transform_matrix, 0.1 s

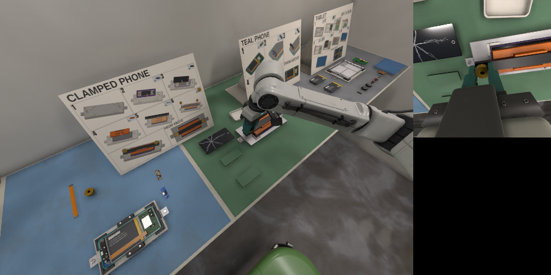R 700 -194 60, 0 0 -100, 3 -100 0, 25. Base. Head -35 55. Camera 501 154 516, 47 -33 -82, -57 -82 0
matrix: 1.000 0.029 0.002 0.700 0.029 -1.000 0.001 -0.194 0.002 -0.001 -1.000 0.060; gripper: 0.025
base: 0.000 0.000 0.000
head: -0.611 0.961

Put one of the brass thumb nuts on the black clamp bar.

matrix: 0.892 -0.451 0.002 0.700 -0.451 -0.892 0.000 -0.193 0.002 -0.001 -1.000 0.059; gripper: 0.000
